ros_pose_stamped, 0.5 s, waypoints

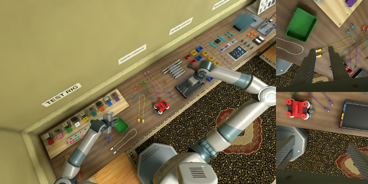R 439 -460 403, 0 0 -100, 0 -100 0, 128. L 585 123 262, 11 -43 -90, 74 -57 36, 31. Base. Camera 297 123 1353, 32 -23 -92, -58 -81 0
right_pose: {position: {x: 0.4385, y: -0.4601, z: 0.4032}, orientation: {x: -1.000, y: -0.001, z: 0.001, w: 0.001}}
right_gripper: {position: 0.1280}
left_pose: {position: {x: 0.5846, y: 0.1234, z: 0.2616}, orientation: {x: 0.884, y: 0.409, z: -0.043, w: 0.223}}
left_gripper: {position: 0.0312}
base: {forward: 0.0000, left: 0.0000, turn_left: 0.000}

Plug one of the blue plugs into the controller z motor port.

right_pose: {position: {x: 0.4385, y: -0.4594, z: 0.4034}, orientation: {x: -1.000, y: -0.001, z: 0.002, w: 0.000}}
left_pose: {position: {x: 0.5728, y: 0.2315, z: 0.1649}, orientation: {x: 0.695, y: 0.614, z: -0.171, w: 0.332}}
base: {forward: 0.0000, left: -0.0001, turn_left: 0.000}
